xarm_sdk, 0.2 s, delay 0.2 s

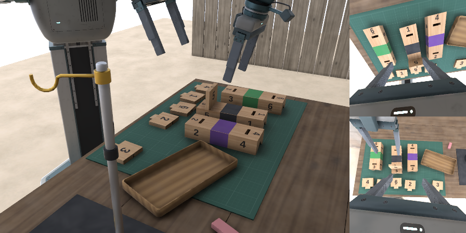R 540 220 1056, 33 27 -90, 57 -82 -4, 104. L 583 400 972, -18 -15 -97, 63 -78 0, 104. Camera 1365 -67 1278, -84 30 -45, 34 94 0
right.set_servo_cartesian([540.0, 219.8, 1055.9, -177.7, -25.4, 34.1])
right.set_gripper_position(691)
left.set_servo_cartesian([583.3, 399.9, 972.1, 179.9, 13.3, 38.8])
left.set_gripper_position(691)

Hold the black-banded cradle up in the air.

right.set_servo_cartesian([528.7, 259.4, 1055.9, -178.3, -29.6, 39.8])
left.set_servo_cartesian([612.4, 383.2, 952.5, 180.4, 14.9, 45.1])
